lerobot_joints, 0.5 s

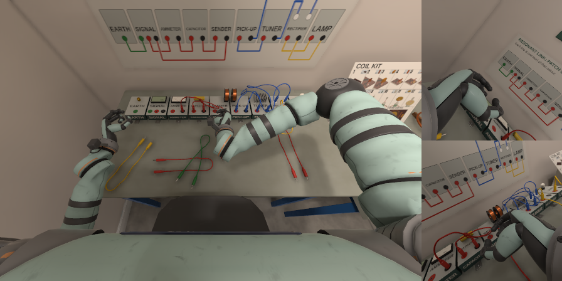R joints 83 31 -107 114 38 -112 -124, 490 -10 132, 67 62 -40, 67 -74 -4, 11, tips 14 22 90, 14 56 91, 5 37 63. L joints -15 24 4 130 15 -23 112, 434 291 199, 76 -65 0, -65 -76 0, 11, tips 15 -23 90, 14 -57 91, 5 -37 62. Torso joints 285. Base. Head 0 55. Camera 105 1 577, 50 0 -86, 0 -100 0
{"right_j1.pos": 83.2, "right_j2.pos": 31.1, "right_j3.pos": -106.5, "right_j4.pos": 114.0, "right_j5.pos": 37.6, "right_j6.pos": -112.2, "right_j7.pos": -124.5, "right_grip.pos": 14, "right_thumb_x.pos": 14.2, "right_thumb_y.pos": 22.5, "right_thumb_z.pos": 90.3, "right_index_x.pos": 14.4, "right_index_y.pos": 56.2, "right_index_z.pos": 91.3, "right_middle_x.pos": 4.9, "right_middle_y.pos": 36.8, "right_middle_z.pos": 62.6, "left_j1.pos": -14.8, "left_j2.pos": 24.0, "left_j3.pos": 3.9, "left_j4.pos": 130.5, "left_j5.pos": 15.1, "left_j6.pos": -23.2, "left_j7.pos": 111.8, "left_grip.pos": 14, "left_thumb_x.pos": 14.6, "left_thumb_y.pos": -22.8, "left_thumb_z.pos": 90.1, "left_index_x.pos": 14.3, "left_index_y.pos": -56.8, "left_index_z.pos": 91.2, "left_middle_x.pos": 5.4, "left_middle_y.pos": -36.7, "left_middle_z.pos": 62.2, "t1.pos": 285.4, "forward.pos": 0.0, "left.pos": 0.0, "turn_left.pos": 0.0, "pan.pos": 0.0, "tilt.pos": 55.1}

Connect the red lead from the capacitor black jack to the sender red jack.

{"right_j1.pos": 85.2, "right_j2.pos": 30.5, "right_j3.pos": -96.8, "right_j4.pos": 118.4, "right_j5.pos": 71.1, "right_j6.pos": -123.4, "right_j7.pos": -127.8, "right_grip.pos": 14, "right_thumb_x.pos": 14.4, "right_thumb_y.pos": 21.8, "right_thumb_z.pos": 90.5, "right_index_x.pos": 14.2, "right_index_y.pos": 56.5, "right_index_z.pos": 91.4, "right_middle_x.pos": 5.0, "right_middle_y.pos": 36.7, "right_middle_z.pos": 63.2, "left_j1.pos": -14.8, "left_j2.pos": 24.0, "left_j3.pos": 3.9, "left_j4.pos": 130.5, "left_j5.pos": 15.1, "left_j6.pos": -23.2, "left_j7.pos": 111.8, "left_grip.pos": 14, "left_thumb_x.pos": 14.5, "left_thumb_y.pos": -22.9, "left_thumb_z.pos": 90.1, "left_index_x.pos": 13.8, "left_index_y.pos": -57.4, "left_index_z.pos": 90.9, "left_middle_x.pos": 5.4, "left_middle_y.pos": -36.8, "left_middle_z.pos": 61.6, "t1.pos": 285.4, "forward.pos": 0.2, "left.pos": 0.2, "turn_left.pos": 0.0, "pan.pos": 0.0, "tilt.pos": 55.0}
